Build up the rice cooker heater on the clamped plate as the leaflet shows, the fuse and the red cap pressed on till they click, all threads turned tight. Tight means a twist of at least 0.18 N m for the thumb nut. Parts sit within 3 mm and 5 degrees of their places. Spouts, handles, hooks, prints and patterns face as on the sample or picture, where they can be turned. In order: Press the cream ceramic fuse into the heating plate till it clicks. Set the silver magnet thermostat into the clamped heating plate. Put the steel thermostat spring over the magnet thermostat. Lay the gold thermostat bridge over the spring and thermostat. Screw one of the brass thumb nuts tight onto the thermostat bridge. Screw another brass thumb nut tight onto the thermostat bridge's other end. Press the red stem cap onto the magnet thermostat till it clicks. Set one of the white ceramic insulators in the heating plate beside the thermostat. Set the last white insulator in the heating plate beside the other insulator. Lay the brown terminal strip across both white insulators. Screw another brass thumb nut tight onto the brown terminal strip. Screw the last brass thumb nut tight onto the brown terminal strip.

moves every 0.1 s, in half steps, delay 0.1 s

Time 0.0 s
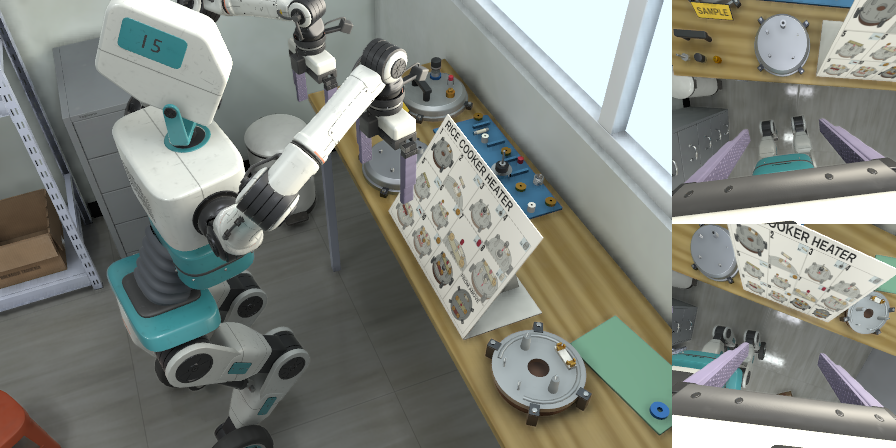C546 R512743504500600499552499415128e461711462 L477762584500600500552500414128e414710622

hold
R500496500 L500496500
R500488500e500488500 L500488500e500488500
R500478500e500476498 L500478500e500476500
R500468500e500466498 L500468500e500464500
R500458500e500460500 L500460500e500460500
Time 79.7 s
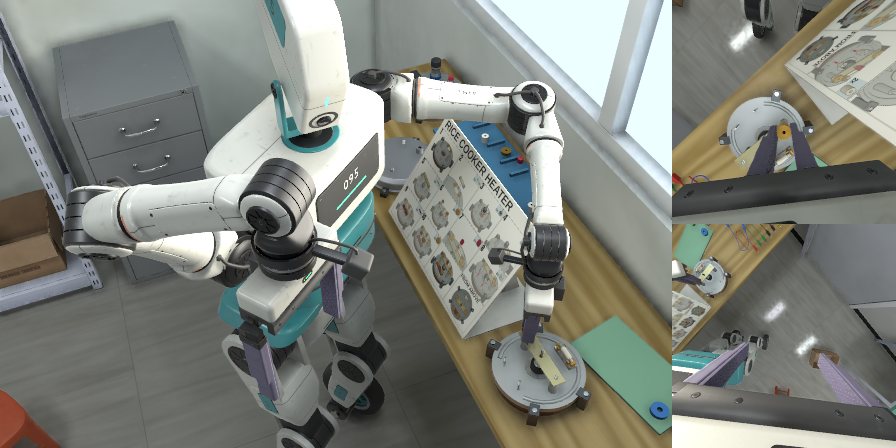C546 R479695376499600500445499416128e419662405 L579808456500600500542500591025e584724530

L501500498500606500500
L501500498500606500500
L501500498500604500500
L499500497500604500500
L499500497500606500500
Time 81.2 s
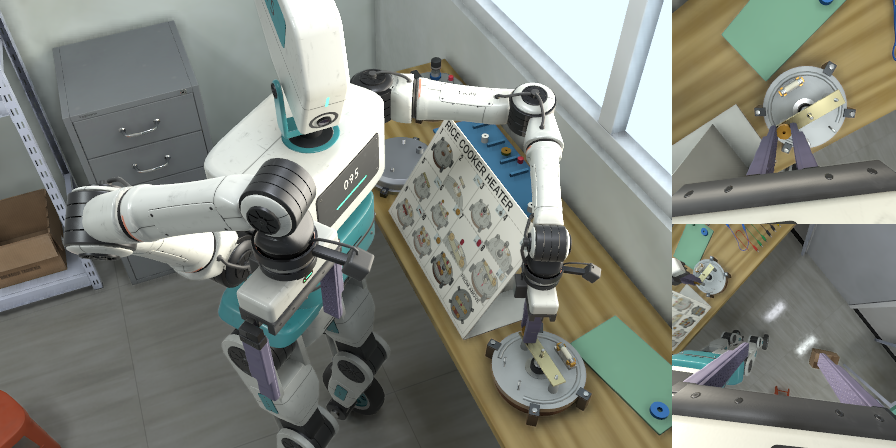C546 R479695376499600500445499416128e419662405 L580808456500600500473500404025e584725529

L498500499500606500500
L498500499500606500500
L498500499500606500500
L498500499500598500500
L498500499500562500500
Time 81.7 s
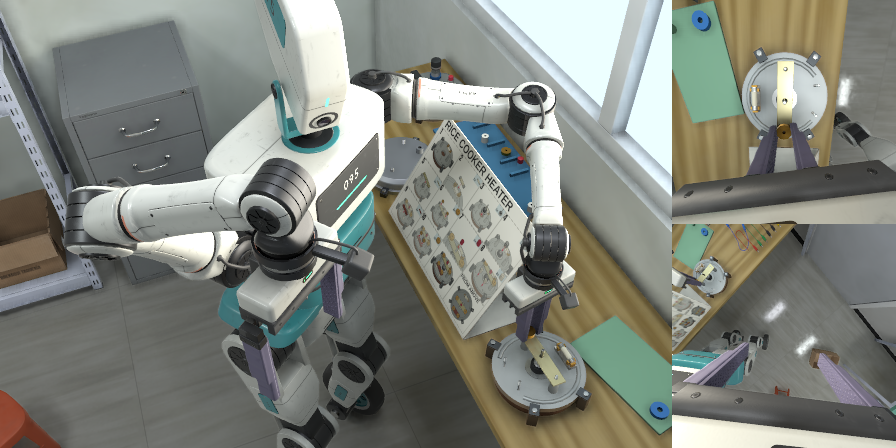C546 R479695376499600500445499416128e419662405 L580808456500600500405500469025e584725530

hold
hold
hold
L498500499500500500514
hold
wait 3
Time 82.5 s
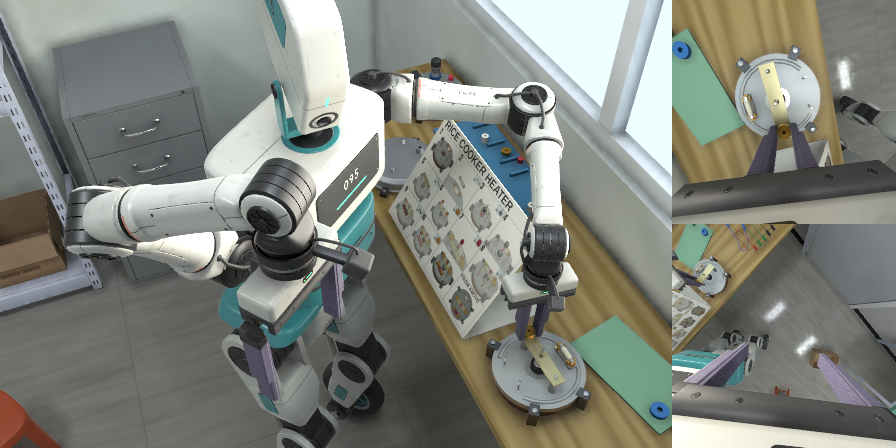C546 R479695376499600500445499416128e419662405 L579808456500600500402500479033e584725530

hold
L502500501500474500500
L502500501500430500500
L502500501500398500500
L500500500500388500500e500494500
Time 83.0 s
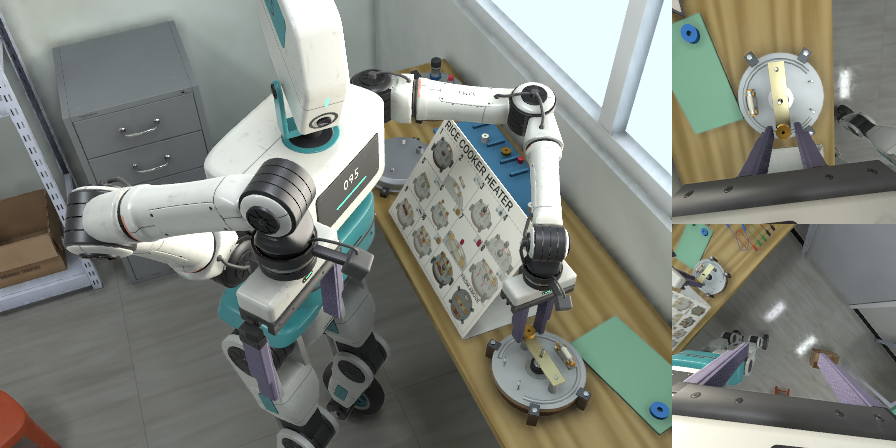C546 R479695376499600500445499416128e419662405 L579808456500600500415500447039e584725530

L500500500500388500500
L500500500500388500500
L500502500500388500500
L500500500498388499500
L500500500498388499500
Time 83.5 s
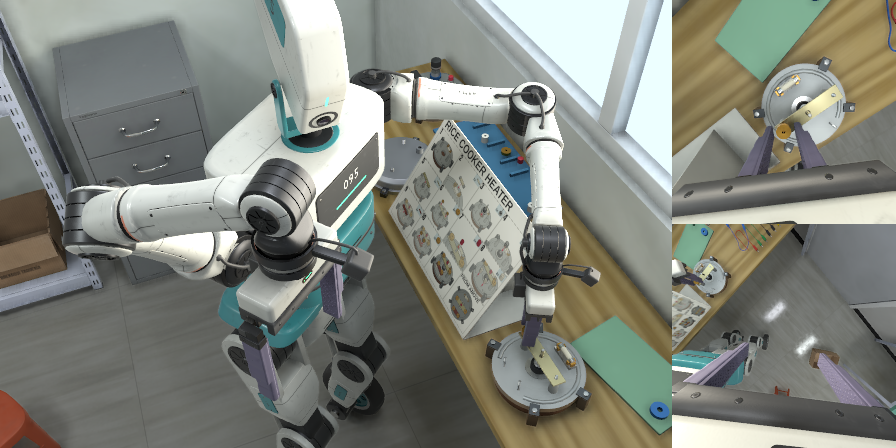C546 R479695376499600500445499416128e419662405 L579808456500600500505500400039e584725529

L500500500500388500500e500498500
L500500500500388500500
L501498498500388500500
L500500500500388500500
L500500500500388500500e501492498
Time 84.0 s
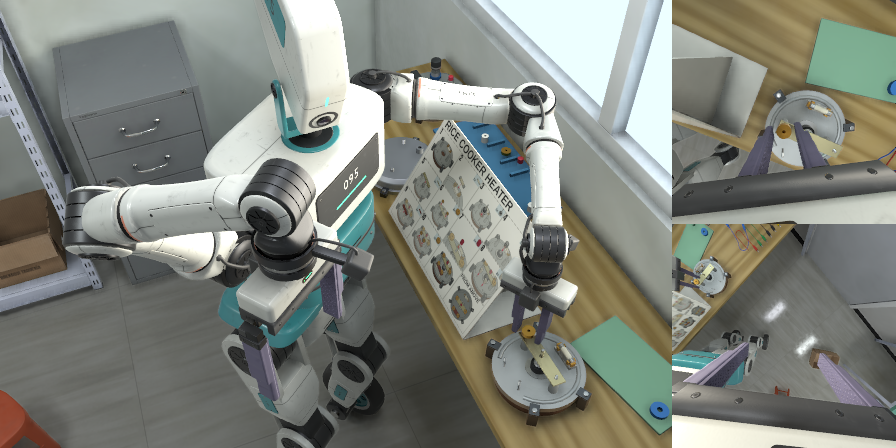C546 R479695376499600500445499416128e419662405 L579808456500600501589500455039e584725529

L500500500498388499500
L500500500498388499500
L499500502500388500500
L500500500500388500500
L500500500500388500500
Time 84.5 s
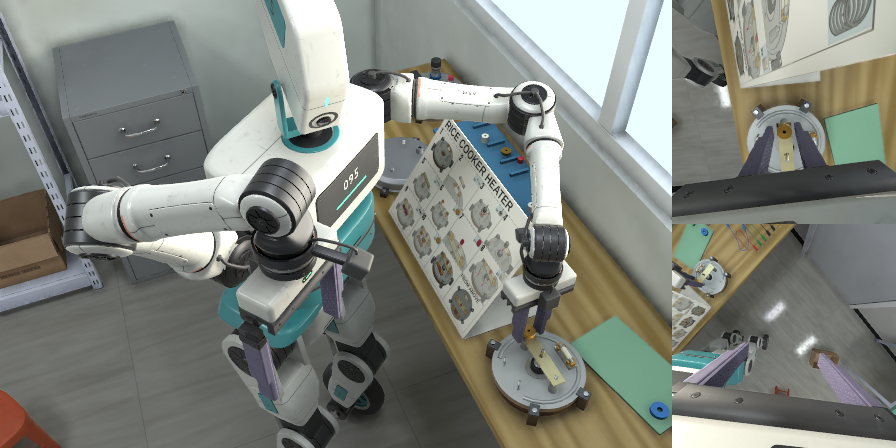C546 R479695376499600500445499416128e419662405 L579808456500600500583500556039e584725529

L500500500500388500500
L500500500500388500500
L500500500500388500500e501494498
L500500500500388500500
L500500500500388500500
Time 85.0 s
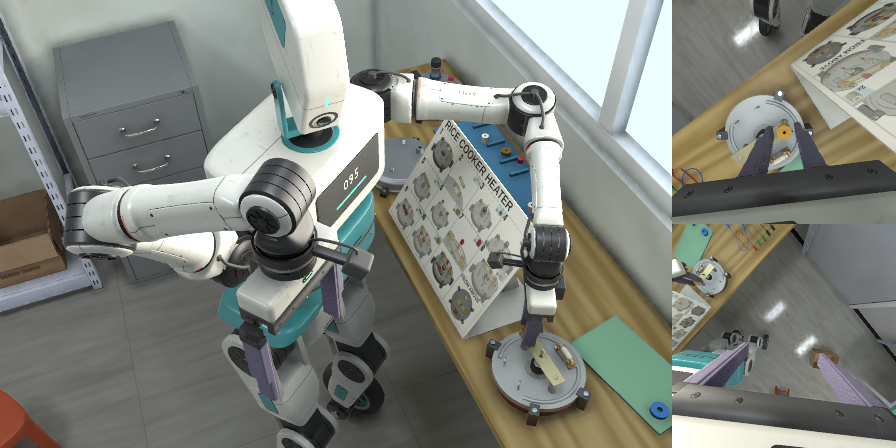C546 R479695376499600500445499416128e419662405 L579808456500600500492500600039e584724529

L500502500500388500500
L500500500500388500500
L500500500500414500500
L500500500500458500500
hold
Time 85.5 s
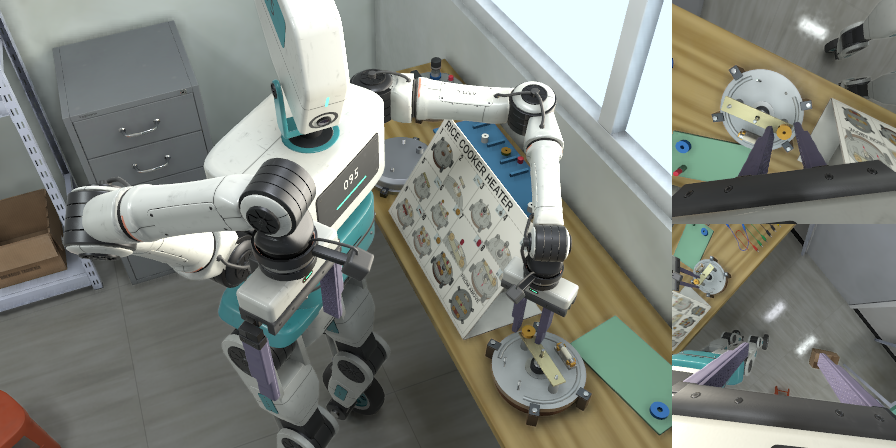C546 R479695376499600500445499416128e419662405 L579808456500600500416500555039e584725530

hold
L500500500500502500481
hold
hold
hold
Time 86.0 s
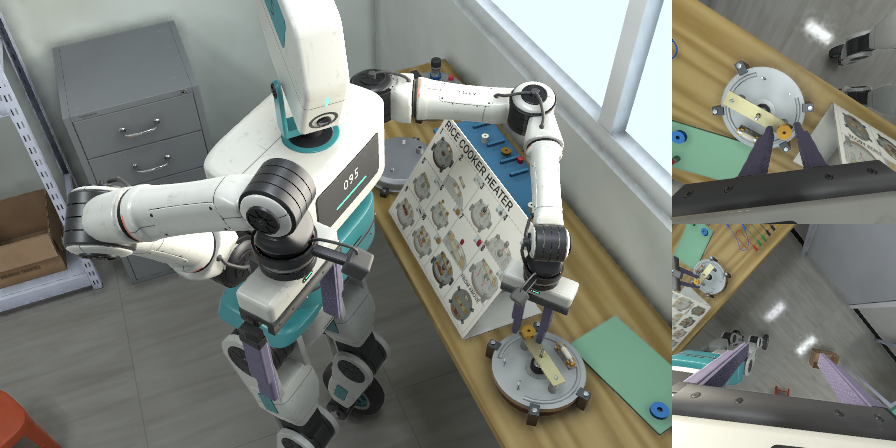C546 R479695376499600500445499416128e419662405 L579808456500600500416500554039e584725530

hold
hold
L500500500500508500500
L500500500500546500494
L500500500500588500500
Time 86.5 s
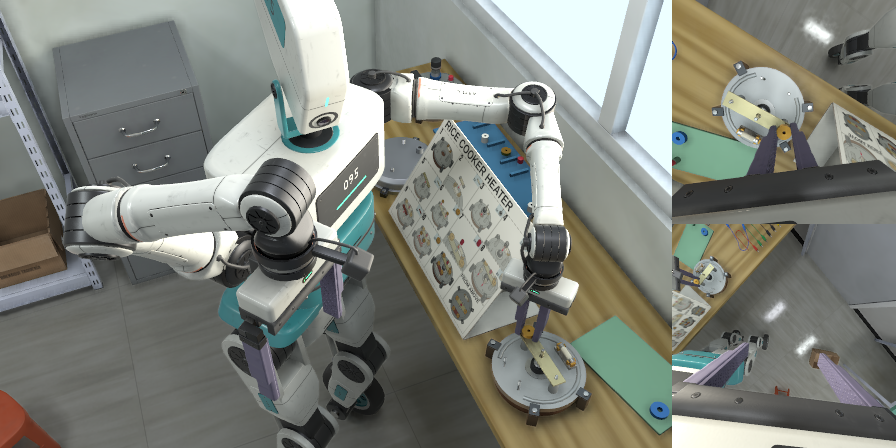C546 R479695376499600500445499416128e419662405 L579808456500600500420500559025e584725530

L500500500500608500500e501494498
L500500500500610500500
L500500500500610500500
L500500500500612500500
L500500500500612500500
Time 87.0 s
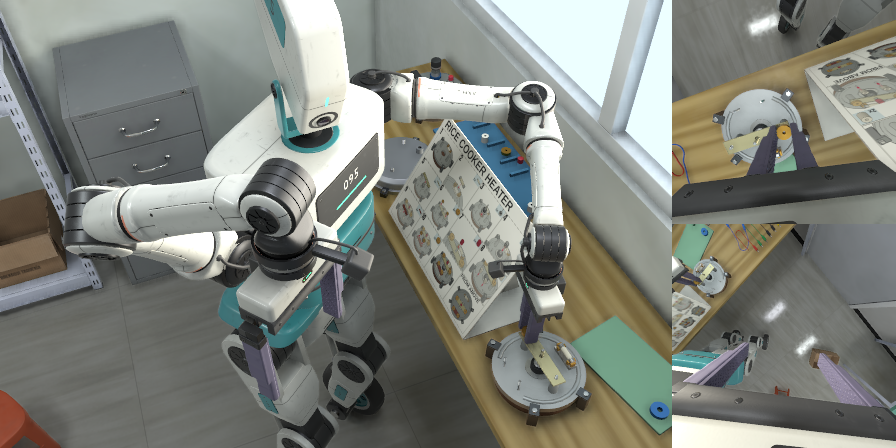C546 R479695376499600500445499416128e419662405 L579808456500600500507500600025e584725530

L501500498500612500500
L501500498500612500500
L501500498500612500500
L501500498500612500500
L501500498500612500500e501492498
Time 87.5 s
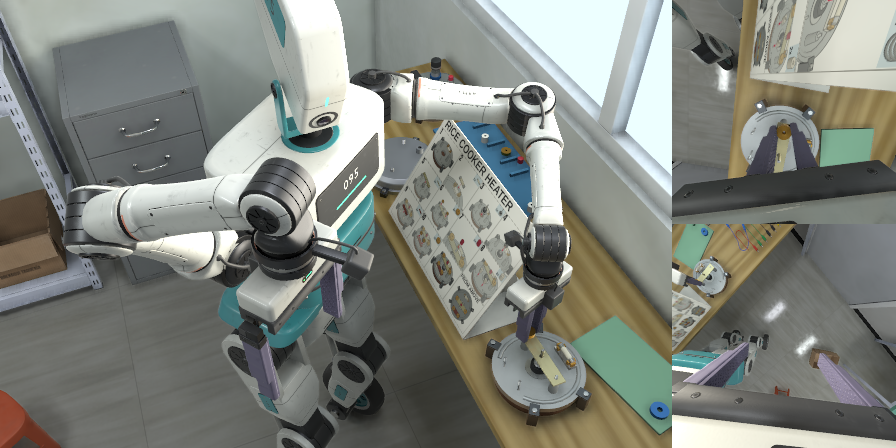C546 R479695376499600500445499416128e419662405 L579808456500600500590500543025e584725530

L499500497500612500500
L499500497500612500500
L499500497500612500500
L499500497500612500500
L499500497500612500500
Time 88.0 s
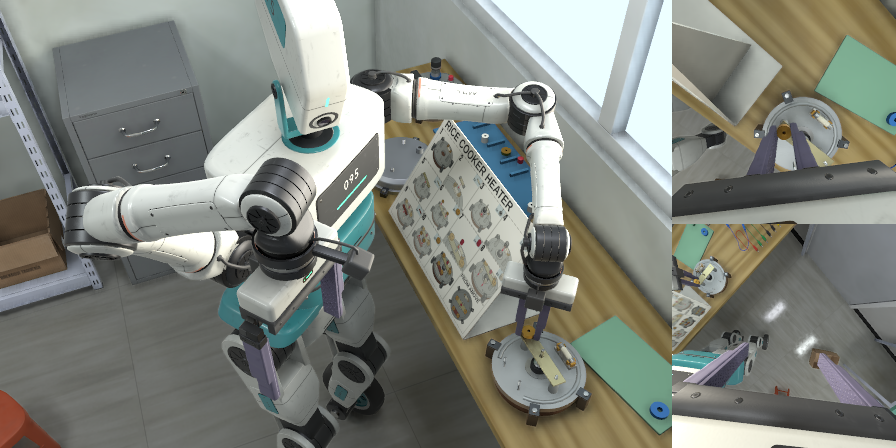C546 R479695376499600500445499416128e419662405 L580808456500600500582500443025e584725530

L499500497500612500500
L498500499500612500500
L496500499500612500500
L496500499500612500500e500494500
L496500499500612500500
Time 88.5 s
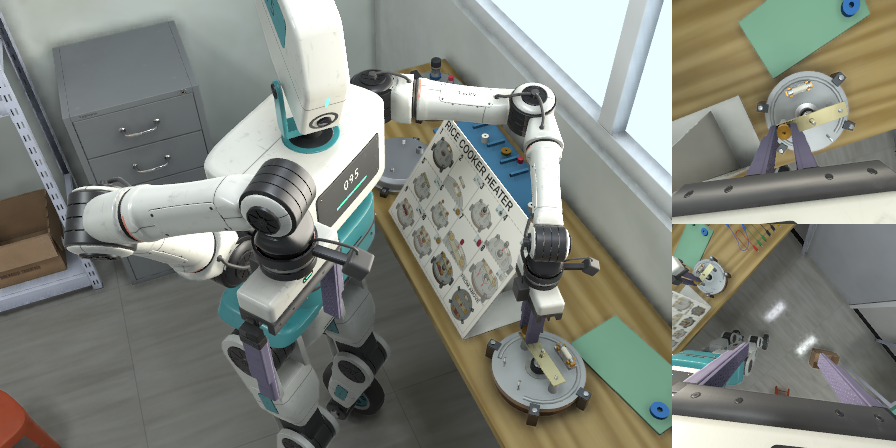C546 R479695376499600500445499416128e419662405 L580808456500600500490500400025e584725530

L498500499500612500500
L498500499500604500500
L497500501500566500500
hold
hold
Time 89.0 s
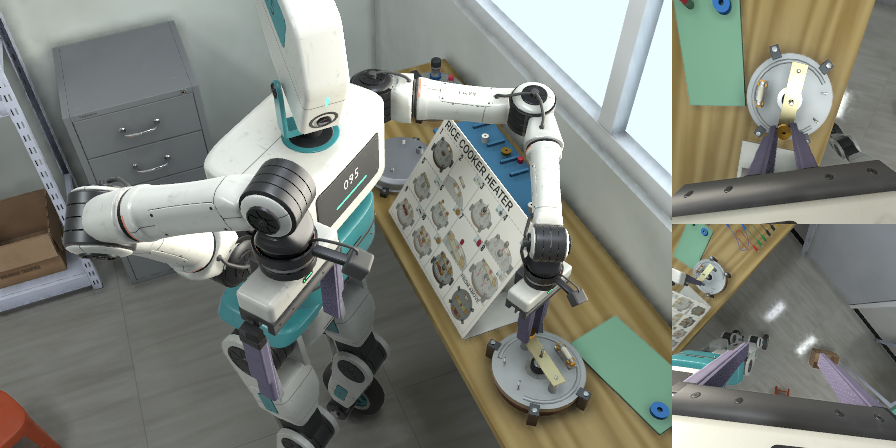C546 R479695376499600500445499416128e419662405 L580808456500600500421500439025e584725530

hold
L497500501500500500514
hold
hold
hold
hold
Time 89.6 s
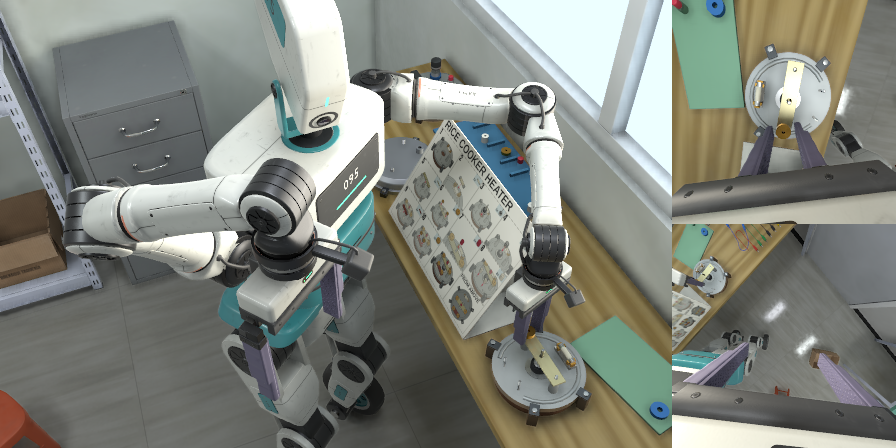C546 R479695376499600500445499416128e419662405 L579808456500600500421500439039e584725530

hold
L501500498500474500500
L500500500500428500500
L500500500500398500500
L500500500500388500500e501492498
L500500500500386500500
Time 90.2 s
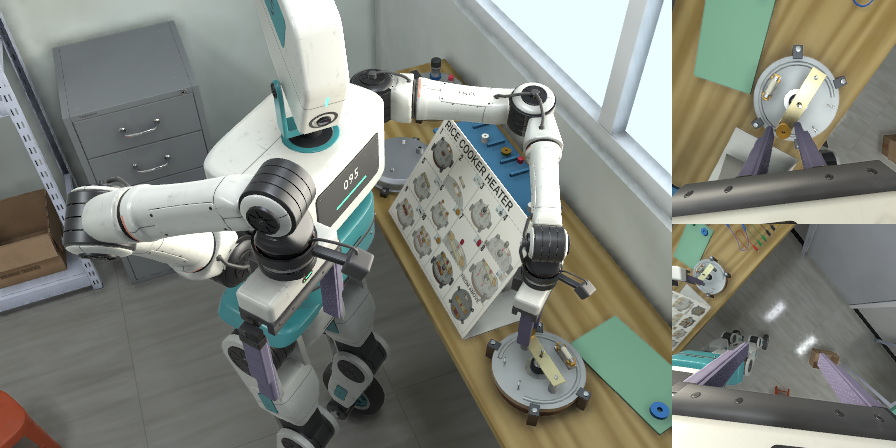C546 R479695376499600500445499416128e419662405 L579808456500600500465500406039e584725529

L500498500500386500500
L500500500500386500500
L500500500500386500500
L500500500498386499500
L500500500498386499500
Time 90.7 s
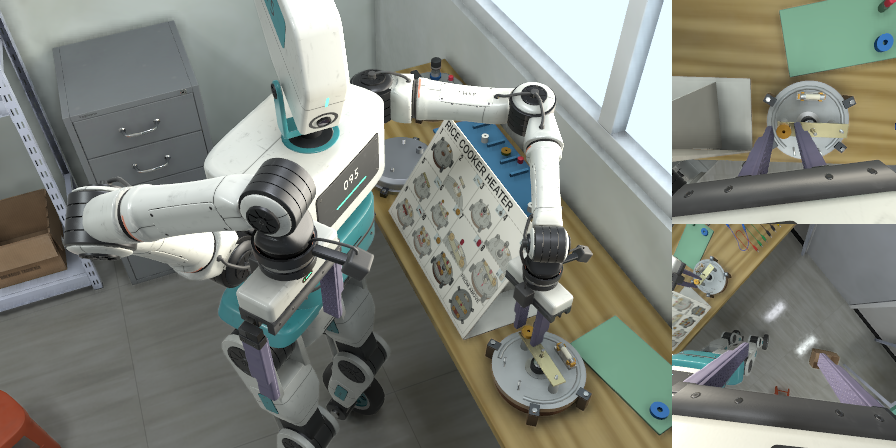C546 R479695376499600500445499416128e419662405 L579808456500600501566500425039e584725529

L500500500500388500500
L500500500500388500500
L500500500500386500500e501492498
L500500500500386500500
L500500500498386499500
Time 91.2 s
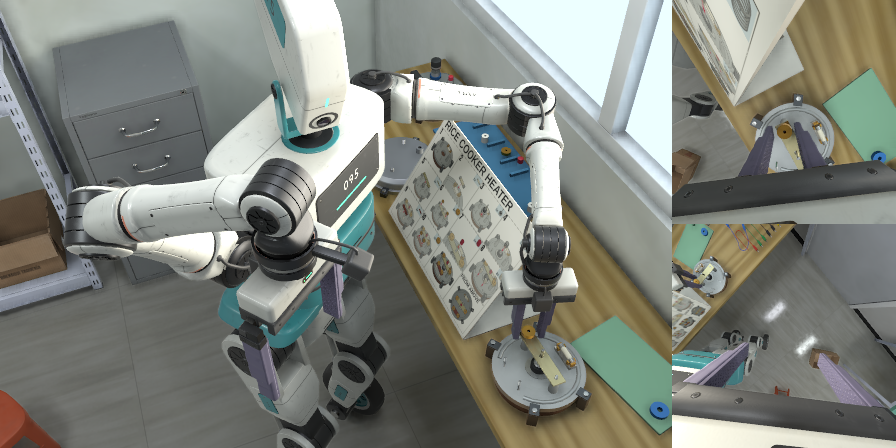C546 R479695376499600500445499416128e419662405 L579808456500600501598500522039e584724529

L500502500500386500500
L500500500500386500500
L500500500500388500500
L500500500500388500500
L500500500500386500500
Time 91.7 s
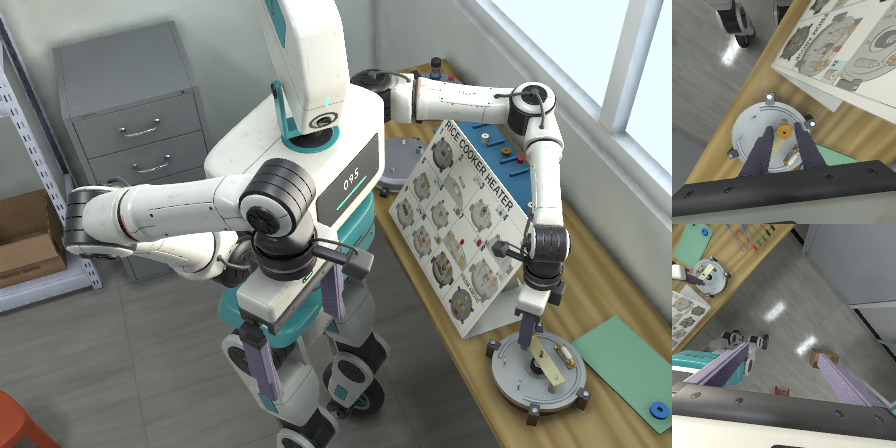C546 R479695376499600500445499416128e419662405 L579808456500600500528500596039e584725529

L500500500500386500500e502492501
L500500500500386500500
L500500500501412498500
L500500500501458498500
L500500500500490500500
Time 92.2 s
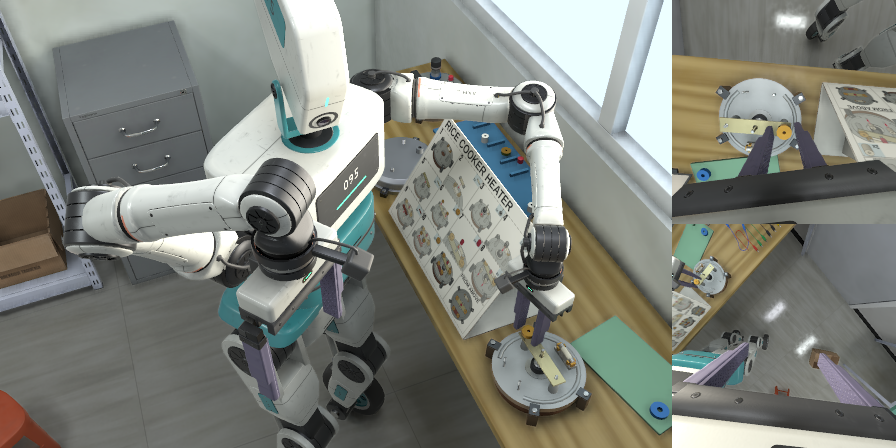C546 R479695376499600500445499416128e419662405 L579808456500600500440500580039e584724529

hold
hold
L500500500500500500481
hold
hold
hold
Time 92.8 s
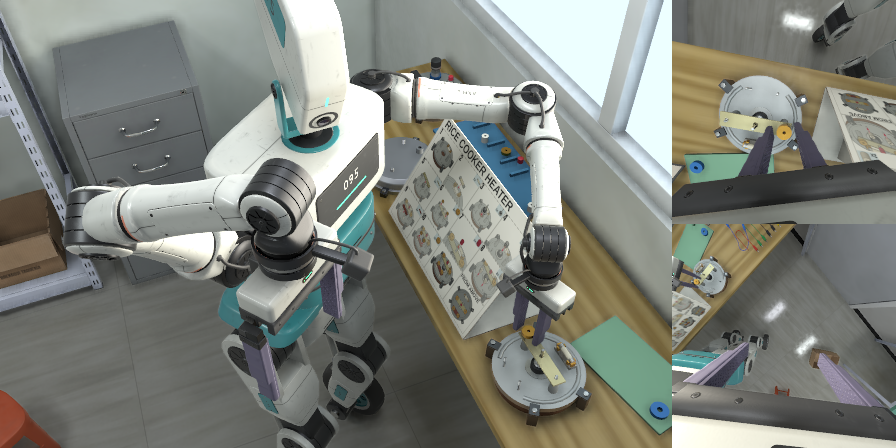C546 R479695376499600500445499416128e419662405 L579808456500600500439500579025e584724529

hold
hold
L500500500500524500494
L500500500500566500500
L502500501500594500500
L502500501500602500500
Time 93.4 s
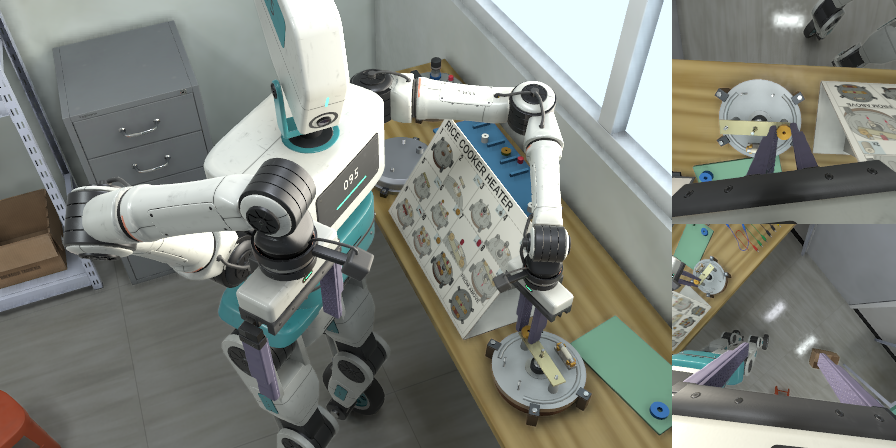C546 R479695376499600500445499416128e419662405 L579808456500600500467500594025e584725530

L502500501500604500500
L502500501500604500500
L501500498500580500500
L501500498500538500500
L501500498500510500500
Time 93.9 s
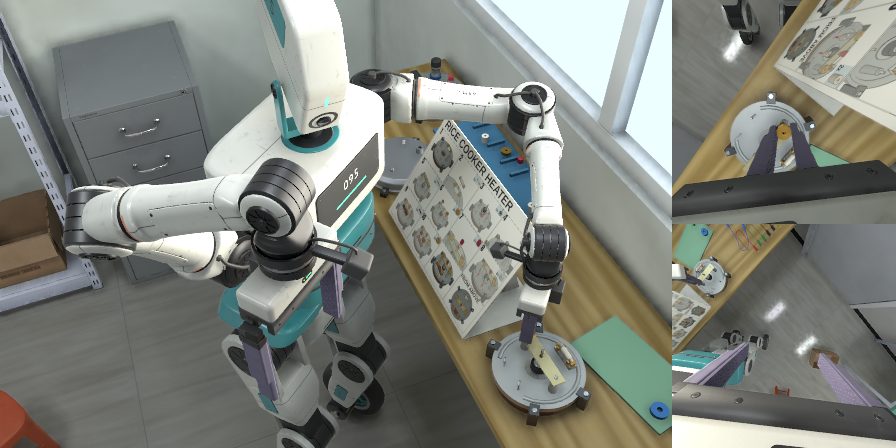C546 R479695376499600500445499416128e419662405 L579808456500600500549500587025e584725530

hold
hold
L501500498500542500500
L501500498500586500500
L501500498500602500500e499494496
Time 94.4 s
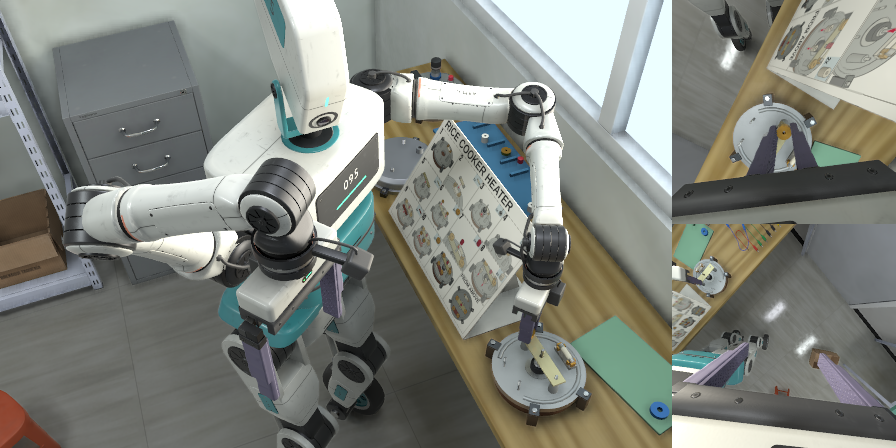C546 R479695376499600500445499416128e419662405 L579808456500600500568500574025e584725530

L501500498500604500500
L501500498500604500500
L501500498500598500500
L501500498500562500500
hold
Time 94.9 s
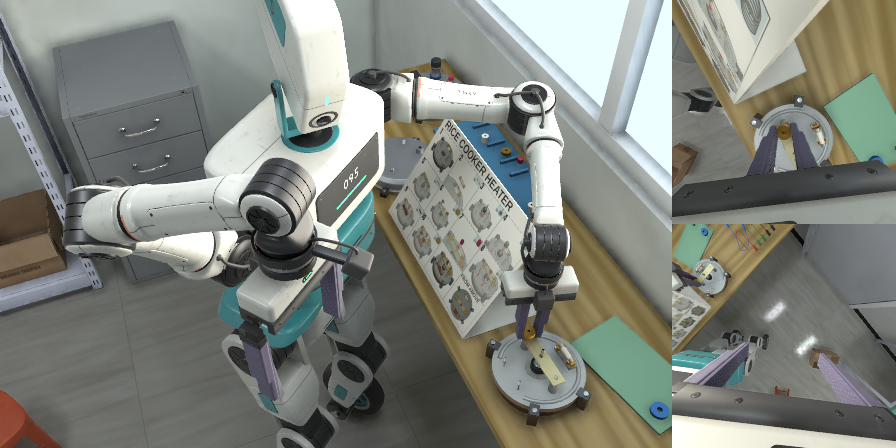C546 R479695376499600500445499416128e419662405 L579808457500600500600500491025e584725530

hold
hold
L499498497500544500500
L499498497500586500500
L499498497500602500500
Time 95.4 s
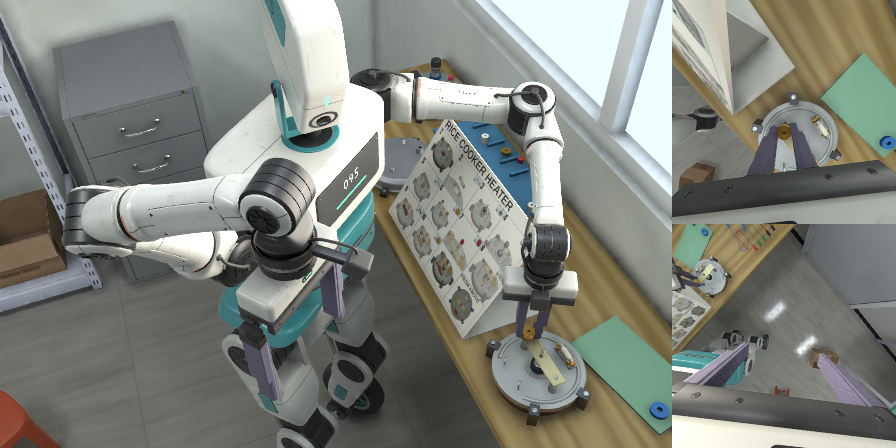C546 R479695376499600500445499416128e419662405 L580808457500600500594500465025e584725530

L499498497498604499500
L499498497498606499500
L498500499500600500500e501492498
L500500500500564500504
hold
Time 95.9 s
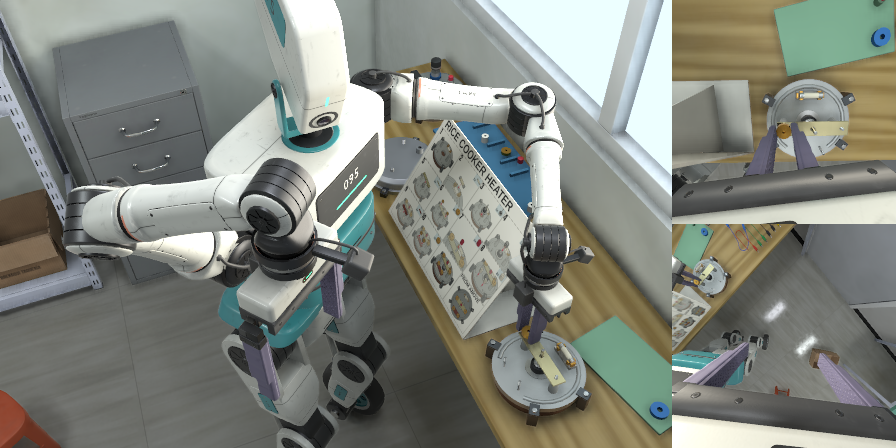C546 R479695376499600500445499416128e419662405 L579808456500600500531500405027e584725530

L502500501500506500500
hold
hold
hold
L500500500501502498510
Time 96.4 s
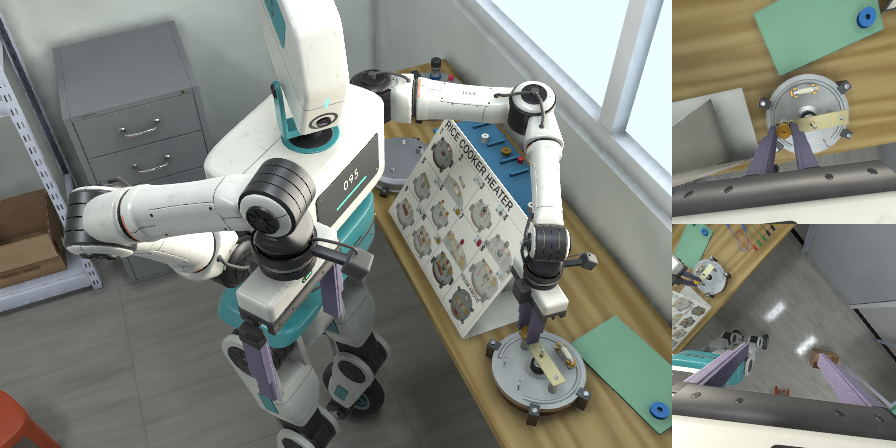C546 R479695376499600500445499416128e419662405 L579808456500600500527500404026e584725530

hold
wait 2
L500500500
hold
hold
L500486500
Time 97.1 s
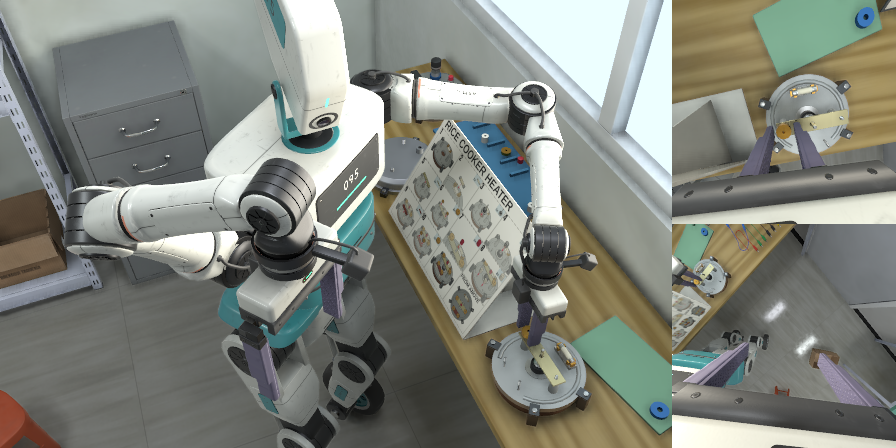C546 R479695376499600500445499416128e419662405 L579808456500600500526500403036e584724529

L500474500
L500480500
L500492500
hold
hold
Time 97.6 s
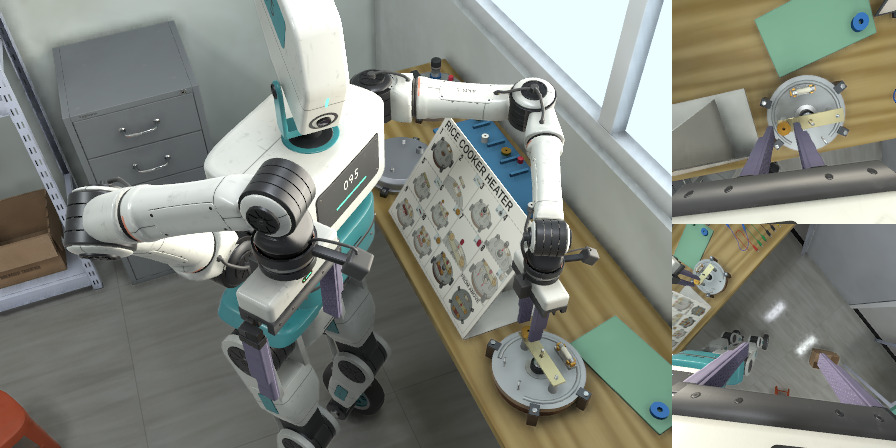C546 R479695376499600500445499416128e419662405 L579804456500600500526500403036e584723530

L516466504500488500540
L536434507500476500540
L564434512500470500540
L584454520499468502540
L590468534499468502527
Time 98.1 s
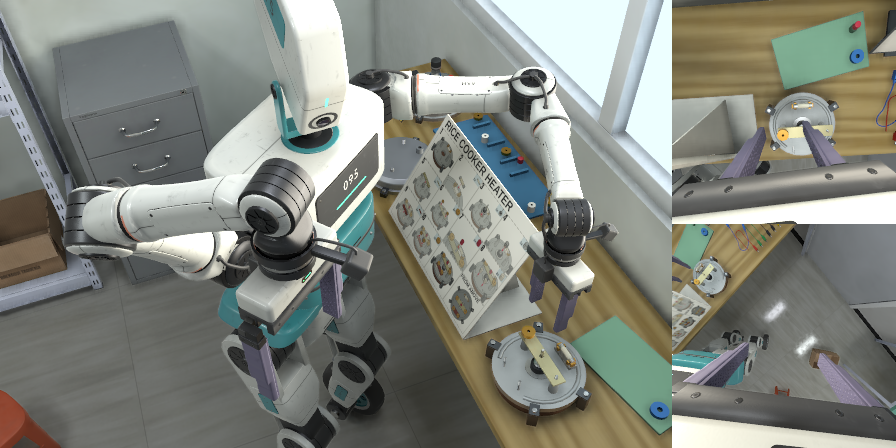C546 R479695376499600500445499416128e419662405 L592792459500600500545500411078e585718534

L582480555500470500500
L564488576501472498500
L545492593501474498500
L525496602501476498500
L511500606500476500500
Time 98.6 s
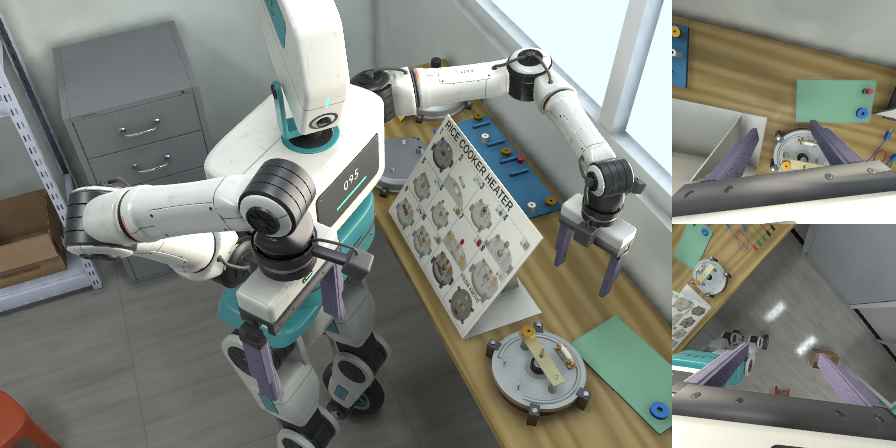C546 R479695376499600500445499416128e419662405 L608788480500600499567499426095e585717552

L500504606502476501500e483500600
L494506606502476501500e476498596
L487510606502476501500
L486510605502478501500
L486510603502478501500
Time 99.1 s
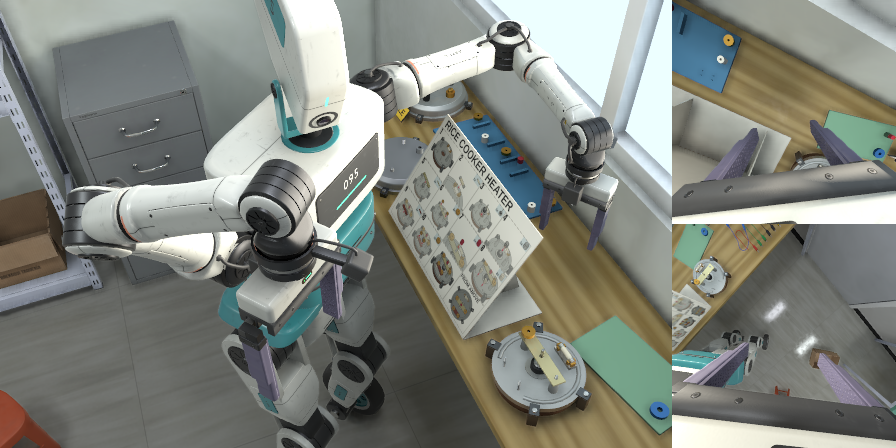C546 R479695376499600500445499416128e419662405 L606790509501600500582499443095e578718579

L486512603499478502500
L486514605499478502500
L486516605502476501500
L486518603502476501500
L484518603502478501500
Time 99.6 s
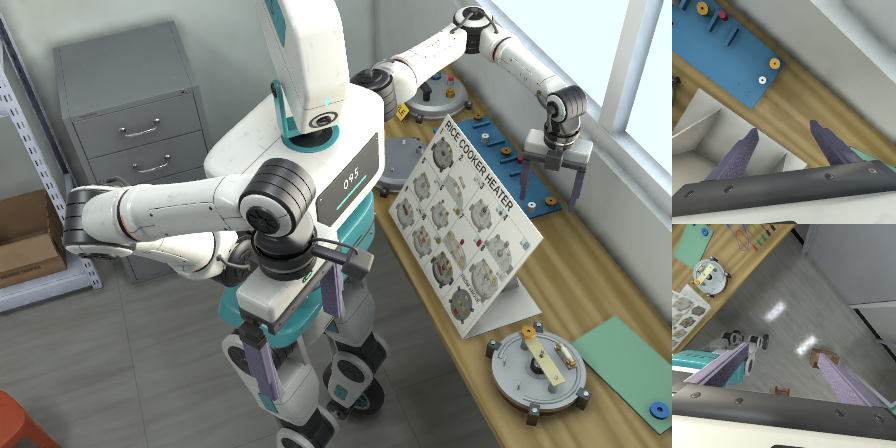C546 R479695376499600500445499416128e419662405 L602794538500600499593499462095e562723602

L484518603502478501500
L486520603502478501500
L486522603500478500500e425516543
L486524603500476500500e427518538
L487526602502476501500e432518531
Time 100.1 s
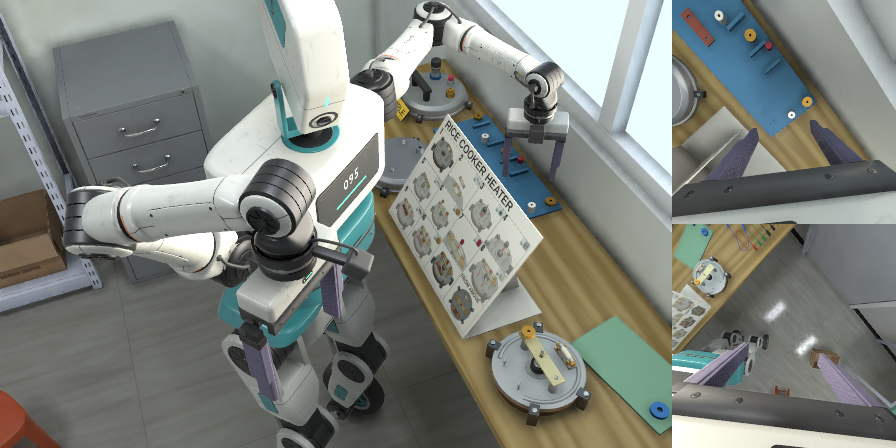C546 R479695376499600500445499416128e419662405 L598800567500600499599499483095e541727616

L487528602502476501500
L487530602502474501500
L485530601500474500500
L486534599500474500500
L487540595502472501500e459508509
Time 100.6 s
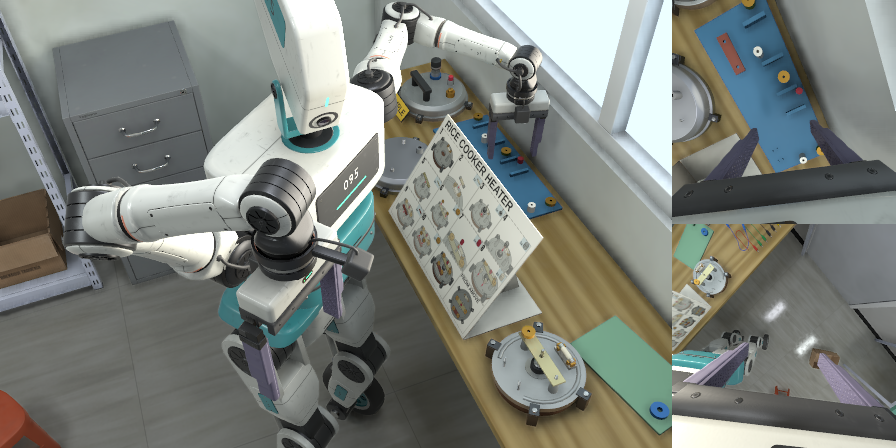C546 R479695376499600500445499416128e419662405 L594808594500600499600500507095e525729621

L487546589502470501500
L489548577501470498500
L494540551503476499500
L498530525502482501500
L499516508
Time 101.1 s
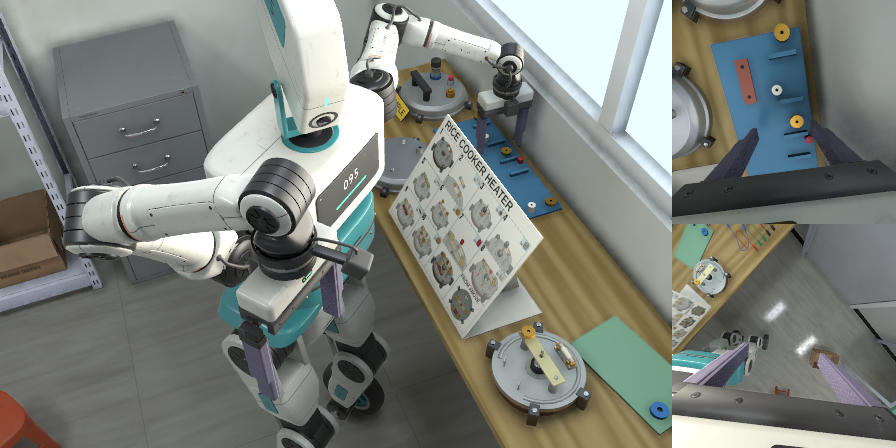C546 R479695376499600500445499416128e419662405 L592819611500600500595500531095e521730622

hold
L500500500
hold
L500502500
L500514500500498500500
L502526501e503506499
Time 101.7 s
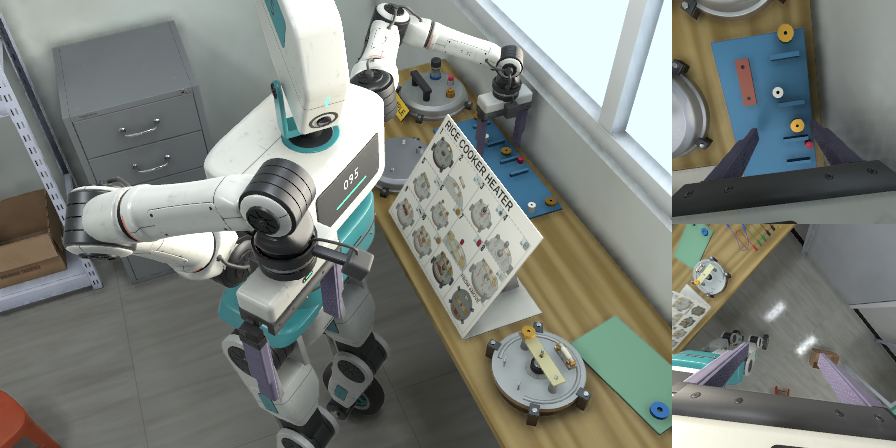C546 R479695376499600500445499416128e419662405 L592821612500600500595500532095e521730622

L502528501e507508498
L501524498e503506499
L501514498e498504499
L500504500501500498500
hold
